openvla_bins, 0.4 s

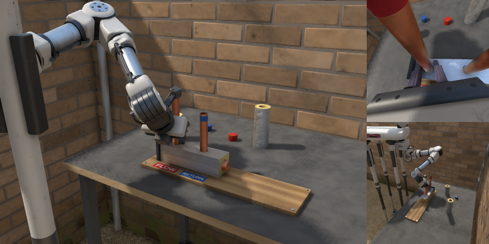R -21 47 1027, 26 38 89, 94 10 -32, 29. Base. Camera 483, -2 -94 -35

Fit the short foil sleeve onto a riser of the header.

128 98 118 116 127 131 68 128 128 128
